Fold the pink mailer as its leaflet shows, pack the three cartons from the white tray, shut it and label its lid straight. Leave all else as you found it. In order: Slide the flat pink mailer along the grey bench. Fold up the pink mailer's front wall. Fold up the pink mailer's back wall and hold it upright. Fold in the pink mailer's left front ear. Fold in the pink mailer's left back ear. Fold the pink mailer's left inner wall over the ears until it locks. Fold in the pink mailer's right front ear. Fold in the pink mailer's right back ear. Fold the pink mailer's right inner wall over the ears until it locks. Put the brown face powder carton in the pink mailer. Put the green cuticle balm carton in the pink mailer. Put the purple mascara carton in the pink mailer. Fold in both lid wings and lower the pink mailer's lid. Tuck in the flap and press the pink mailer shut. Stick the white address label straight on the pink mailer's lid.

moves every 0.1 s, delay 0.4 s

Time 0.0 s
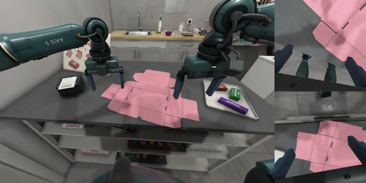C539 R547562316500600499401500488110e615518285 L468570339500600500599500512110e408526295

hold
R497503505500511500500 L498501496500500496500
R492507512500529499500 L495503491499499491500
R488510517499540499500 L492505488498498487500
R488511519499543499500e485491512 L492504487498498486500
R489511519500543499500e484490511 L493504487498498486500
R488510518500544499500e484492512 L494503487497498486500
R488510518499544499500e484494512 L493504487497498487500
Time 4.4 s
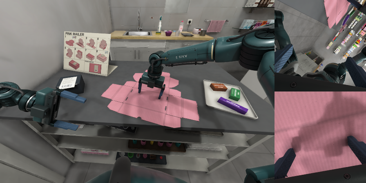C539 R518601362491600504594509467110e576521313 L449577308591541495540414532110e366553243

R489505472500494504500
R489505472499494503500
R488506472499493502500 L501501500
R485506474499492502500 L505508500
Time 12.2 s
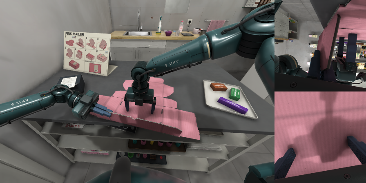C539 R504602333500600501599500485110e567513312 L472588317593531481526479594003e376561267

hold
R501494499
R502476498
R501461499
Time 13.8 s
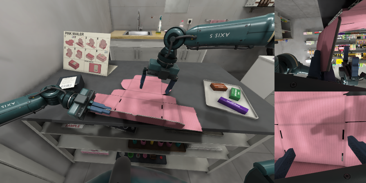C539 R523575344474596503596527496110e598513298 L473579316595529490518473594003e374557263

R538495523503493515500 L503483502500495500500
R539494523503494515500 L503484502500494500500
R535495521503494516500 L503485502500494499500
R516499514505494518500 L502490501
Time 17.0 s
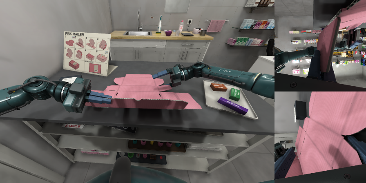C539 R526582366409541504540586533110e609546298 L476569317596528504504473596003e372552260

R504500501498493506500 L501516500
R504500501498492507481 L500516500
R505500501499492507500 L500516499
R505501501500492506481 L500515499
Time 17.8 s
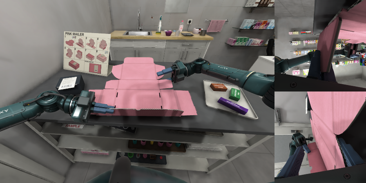C539 R529577366405528487522591536062e603550303 L476583318596528506502472596003e373559260

R500503499502495503500 L500505499
R499503500503495503480 L500505500
R500502500503495503500 L500505500
R499502499502495503480 L500504500
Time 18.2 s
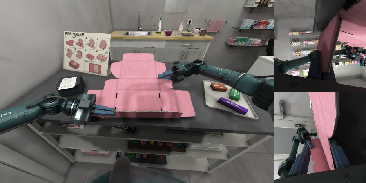C539 R529578366405523481514591540034e600552305 L476585318596528506502472596003e373560260

R500503499502495504500 L500505500
R500503499502496504500 L501504500
R500502499501497502500 L500503500
hold
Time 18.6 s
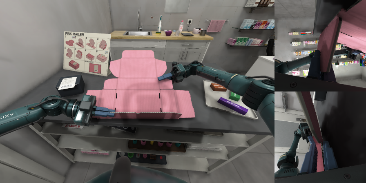C539 R529579366405520474507590544006e595554308 L476587318596528505503472596003e373561260

hold
hold
hold
R500501499509499499500
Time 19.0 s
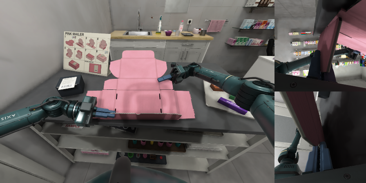C539 R528580366406517471502589546003e593556309 L476588317596528505503472596003e373561260

R500501498517499498500
R500501497521499498500
R500503497521499499500e513493493
R500504496521499499500
R499505496522499498500
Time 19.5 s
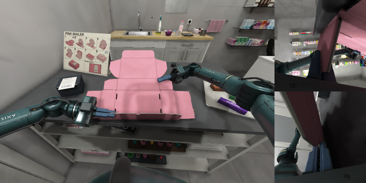C539 R528580366406520473503585553003e595555307 L476588318596528505503472596003e373561260

R499506495522499498500
R499507493521499498500
R500508492521499498500
R499508492521499498500
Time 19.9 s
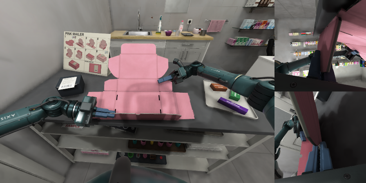C539 R529581364406528481504565576003e602553303 L476588317596528505503473596003e373561260

R499509491521499498500
R499509490521499498500
R499510490520500497500
R499510491519500497500
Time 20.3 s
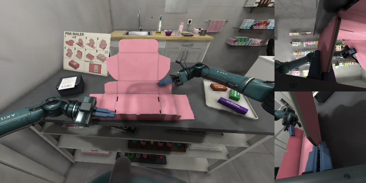C539 R528584362406533491504538592003e609554297 L476588317596528505503473596003e373561260

R499507494512499498500
Re501496500
Le500495503
hold
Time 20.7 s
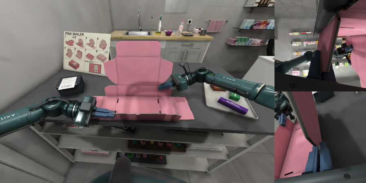C539 R528587358407536502505508600003e615556291 L476588317596528505503473596003e373561260

R499501499
R499501499499500498510
hold
hold
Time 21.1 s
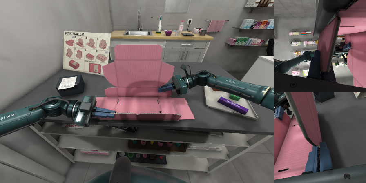C539 R528588357407536504505501600003e615555290 L476588317596528505503473596003e373560260

L501500501
R498500499
R495500500
R492500500
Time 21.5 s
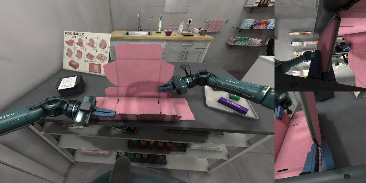C539 R529588357407537504505501600014e615555290 L476588317596528504504473596003e373560260

R490501499
R490501499
hold
hold
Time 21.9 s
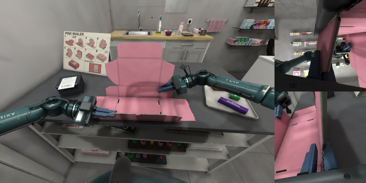C539 R527589357407538504505501600014e615555291 L476588317596528504504473596003e373560261

R498499500499500500487
hold
hold
R499500500500500501500
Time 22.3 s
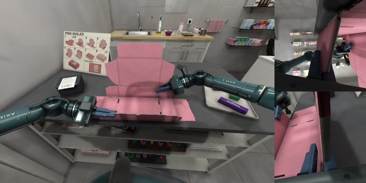C539 R525589357408538504505501600014e614555292 L476588317596528504504473596003e373560260

hold
hold
L501501500500500500532
hold
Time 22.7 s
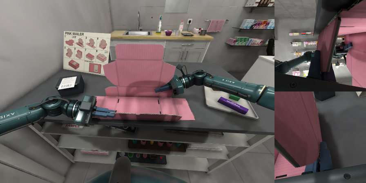C539 R524589357408538504504501600003e614555292 L476588318596528505503472596003e373559260

L500500500
hold
hold
hold
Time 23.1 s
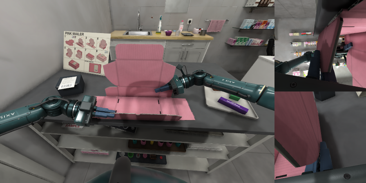C539 R524589357407538504504501600003e614555292 L476588318596528505503472596013e373560261

L500498500
L500489497
L499480495
L499475494
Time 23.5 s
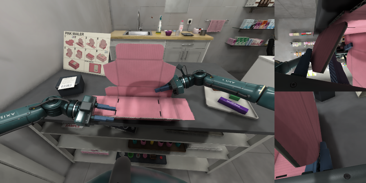C539 R524589357407537504505501600003e614555292 L476588318596528505503472596035e373560261

L499476494
L500485496
hold
hold
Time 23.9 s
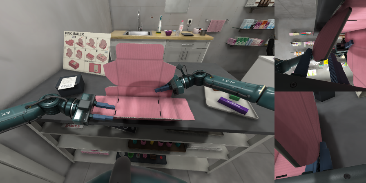C539 R524589357407537504505501600003e614555292 L476582316596529505503472596035e372556259

hold
R503499502501499500500 L501497497506507507465
R506499503500498500500 L502495494512513514500
R507499504500497500500 L503497494514516517500
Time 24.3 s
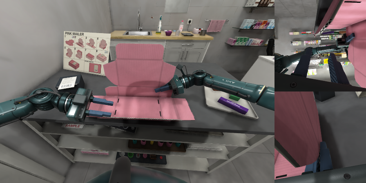C539 R524589357407538504505501600003e614555292 L476577315596528505503472596035e371555258

R507499504501497500500 L502502494515518518500
R506500504501498500500 L501504494516519519500
R506500504501498500500 L500504494516518519500
R507500504501497500500 L500504495516518519500e513479520
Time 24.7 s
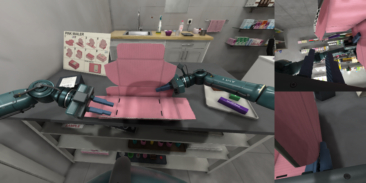C539 R526589358407538501502502600003e613555293 L476575313590544495523461589015e373550263

R507500504 L500504495516518519500e514477519
R507500504501498501500 L500503496516518519500
R507501504500498501500 L500503496516518519500
R506501505500497500500 L500502497516518519500
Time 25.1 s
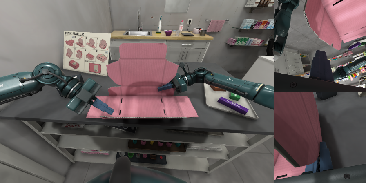C539 R529589360408538498498501600003e612555294 L477577310571569487558454567000e378543272

R506502504501497500500 L499502497516518519500
R506503504501498500500 L499502497516519519500
R506503503501498500500 L500501498515517517500
R503502502 L500500500509510511500
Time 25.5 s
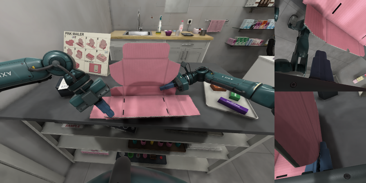C539 R532589362408538495495502600003e610556296 L477578309544589490585462537000e386534280

hold
hold
hold
L501515500500501500500e500504501
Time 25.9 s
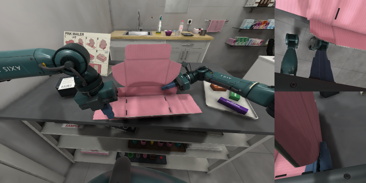C539 R534590363408538492492501600003e609556297 L476579308521598502597479509000e393526285

L501530502e499511503
L501536502e500516505
L501533502e501516505
L501520501500501500500e500510503
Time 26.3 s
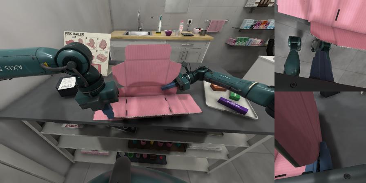C539 R534590363408538492492501600003e609556297 L477581308520598502597480509000e393527286

L500507501e500504501
Le500500500
hold
L500500502
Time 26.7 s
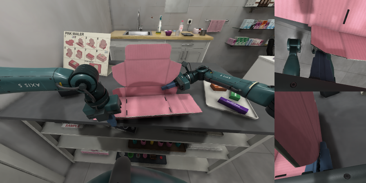C539 R534590363408538492492501600003e609556297 L477594309520598502598480508000e394533288

L499502512
L497504524
L494504530
L493505531
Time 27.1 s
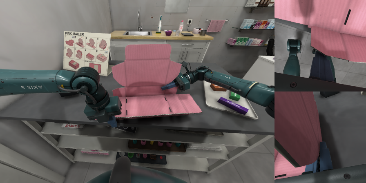C539 R534590363408538492492501600003e609556297 L477594310520598502598480508000e394533288

L496506531
L504500529
L512499527
L519500524e522499514
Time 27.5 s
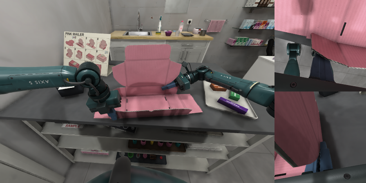C539 R534590363408538493493501600003e609556297 L475595321520598502598480507000e395535289

L524500517e525497514
L527500510
L529500502
R500500500 L529500496
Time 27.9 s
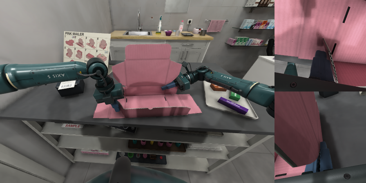C539 R534590363408538493493501600003e609556297 L479596332520598501598480507000e403536294

L527500488
L522500483
L513500488
L504496497
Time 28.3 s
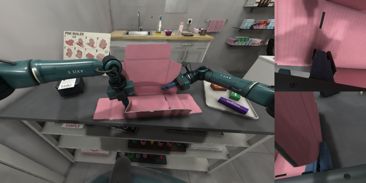C539 R534590363408538492492501600003e609556297 L491595334520598501598480508000e414535299

L494479506
L486462512501499498500
L476463516504498492500
L467476518507498486500
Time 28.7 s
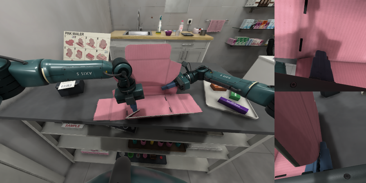C539 R534590363408538492492501600003e609556297 L498595329520598502598480508000e417534301

L460490519508498481500e445516471
L457500520508498478500e444526465
L459512521504500479500e458534470
L462521521498503481500e475535479
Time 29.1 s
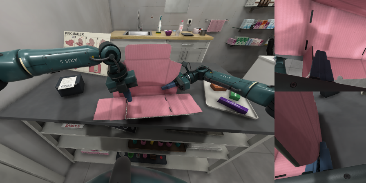C539 R534590363408538492492501600003e609556297 L488581336531595508595468508000e405532295

L464525524495504483500
L467524527495504485500
L479519537497503490500
L496514544
